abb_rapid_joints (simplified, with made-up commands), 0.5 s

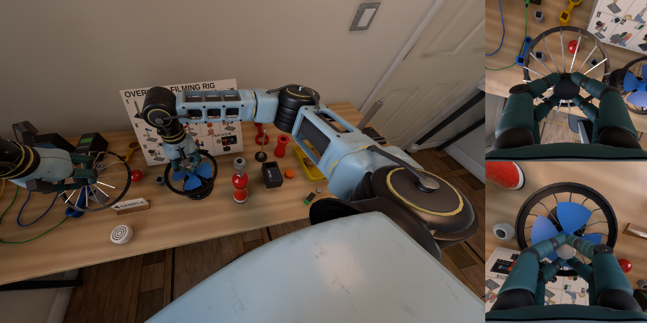R joints 80 23 -80 95 -99 96 164, 461 -43 948, 0 0 -100, 6 100 0, 0, tips 19 -6 131, 19 6 130, -19 7 130, -19 -5 130. L joints 84 56 -72 118 -105 90 -36, 497 197 1038, 37 -3 -93, -10 -100 0, 13, tips 20 14 129, 19 -15 130, -19 -16 130, -19 16 130. Torso joints 696. Base. Head -31 54. Camera 117 -37 1386, 49 -30 -81, -52 -85 0
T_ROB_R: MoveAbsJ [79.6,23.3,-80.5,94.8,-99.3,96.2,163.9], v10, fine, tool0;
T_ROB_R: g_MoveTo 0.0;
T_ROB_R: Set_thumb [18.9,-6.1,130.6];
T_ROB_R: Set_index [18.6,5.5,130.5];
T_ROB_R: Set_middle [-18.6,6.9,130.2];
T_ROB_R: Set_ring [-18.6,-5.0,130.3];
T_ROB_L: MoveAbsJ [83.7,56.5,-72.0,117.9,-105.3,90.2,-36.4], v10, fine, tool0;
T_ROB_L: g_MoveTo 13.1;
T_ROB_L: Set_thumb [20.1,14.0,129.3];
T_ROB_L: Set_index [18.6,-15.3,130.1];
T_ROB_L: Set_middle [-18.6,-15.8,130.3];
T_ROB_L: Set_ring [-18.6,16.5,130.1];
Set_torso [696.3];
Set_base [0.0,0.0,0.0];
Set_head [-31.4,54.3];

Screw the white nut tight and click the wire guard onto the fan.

T_ROB_R: MoveAbsJ [81.1,23.4,-82.2,94.8,-98.0,95.0,118.6], v20, fine, tool0;
T_ROB_R: g_MoveTo 18.0;
T_ROB_R: Set_thumb [19.0,-16.3,131.0];
T_ROB_R: Set_index [18.6,18.8,131.2];
T_ROB_R: Set_middle [-18.6,18.0,130.9];
T_ROB_R: Set_ring [-18.6,-18.8,131.4];
T_ROB_L: g_MoveTo 0.0;
T_ROB_L: Set_thumb [18.1,-7.4,118.8];
T_ROB_L: Set_index [18.6,18.5,109.1];
T_ROB_L: Set_middle [-18.6,19.1,108.4];
T_ROB_L: Set_ring [-18.6,-18.4,109.2];
Set_base [0.0,-0.2,0.0];
